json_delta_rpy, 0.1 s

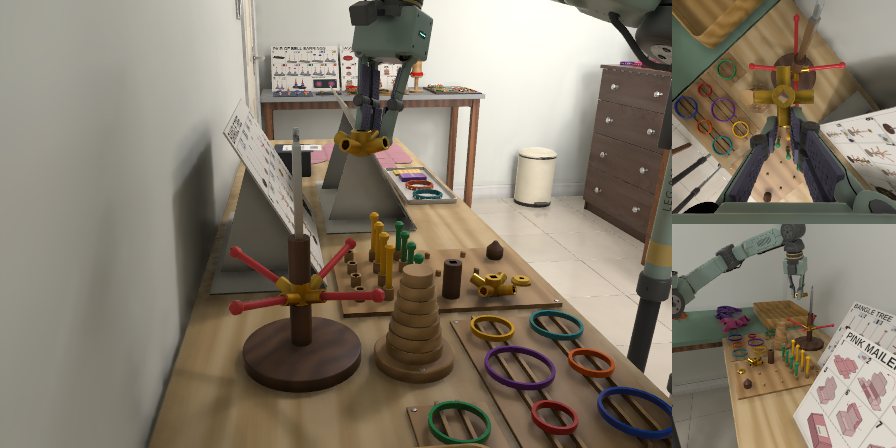R 643 -300 275, 25 8 -96, 29 -96 0, 16. Base. Camera 1105 224 399, -57 -75 -34, -80 60 0

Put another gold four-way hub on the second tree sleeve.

{"arm": {"position": {"x": 19.5, "y": -2.3, "z": 12.2}, "rotation": {"roll": 0.1, "pitch": 0.1, "yaw": 0.6}, "grip": 0.00}}
